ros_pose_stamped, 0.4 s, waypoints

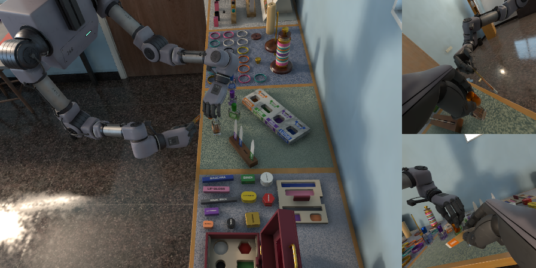R 548 -56 109, 10 91 -41, 96 3 29, 0, tips 15 40 124, 21 52 125, 5 50 126, -12 43 56, -28 40 51. L 602 33 106, -3 -14 -99, 17 98 -14, 11, tips 14 -32 124, 22 -62 126, 5 -55 126, -11 -54 121, -30 -54 110. Base. Camera 1017 -796 1083, -32 56 -77, 92 38 -11
right_pose: {position: {x: 0.5483, y: -0.0558, z: 0.1089}, orientation: {x: -0.527, y: -0.654, z: -0.457, w: 0.293}}
right_gripper: {position: 0.0000}
right_thumb: {thumb_x: 0.0146, thumb_y: 0.0398, thumb_z: 0.1237}
right_index: {index_x: 0.0209, index_y: 0.0521, index_z: 0.1248}
right_middle: {middle_x: 0.0050, middle_y: 0.0501, middle_z: 0.1256}
right_ring: {ring_x: -0.0118, ring_y: 0.0428, ring_z: 0.0556}
right_little: {little_x: -0.0277, little_y: 0.0401, little_z: 0.0506}
left_pose: {position: {x: 0.6018, y: 0.0327, z: 0.1058}, orientation: {x: -0.087, y: -0.994, z: 0.070, w: 0.008}}
left_gripper: {position: 0.0113}
left_thumb: {thumb_x: 0.0143, thumb_y: -0.0322, thumb_z: 0.1237}
left_index: {index_x: 0.0218, index_y: -0.0619, index_z: 0.1260}
left_middle: {middle_x: 0.0050, middle_y: -0.0552, middle_z: 0.1255}
left_ring: {ring_x: -0.0114, ring_y: -0.0538, ring_z: 0.1213}
left_little: {little_x: -0.0296, little_y: -0.0543, little_z: 0.1097}
base: {forward: 0.0000, left: 0.0000, turn_left: 0.000}

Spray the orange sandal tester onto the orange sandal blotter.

right_pose: {position: {x: 0.5471, y: -0.0552, z: 0.1179}, orientation: {x: -0.527, y: -0.653, z: -0.457, w: 0.294}}
right_thumb: {thumb_x: 0.0152, thumb_y: 0.0516, thumb_z: 0.1196}
right_index: {index_x: 0.0199, index_y: 0.0463, index_z: 0.1226}
right_middle: {middle_x: 0.0050, middle_y: 0.0446, middle_z: 0.1230}
right_ring: {ring_x: -0.0117, ring_y: 0.0428, ring_z: 0.0556}
right_little: {little_x: -0.0273, little_y: 0.0394, little_z: 0.0511}
left_pose: {position: {x: 0.5940, y: 0.0976, z: 0.1320}, orientation: {x: 0.149, y: -0.987, z: 0.058, w: 0.000}}
left_gripper: {position: 0.0000}
left_thumb: {thumb_x: 0.0184, thumb_y: -0.0528, thumb_z: 0.1165}
left_index: {index_x: 0.0208, index_y: -0.0438, index_z: 0.1194}
left_middle: {middle_x: 0.0050, middle_y: -0.0519, middle_z: 0.1242}
left_ring: {ring_x: -0.0114, ring_y: -0.0523, ring_z: 0.1220}
left_little: {little_x: -0.0300, little_y: -0.0542, little_z: 0.1097}
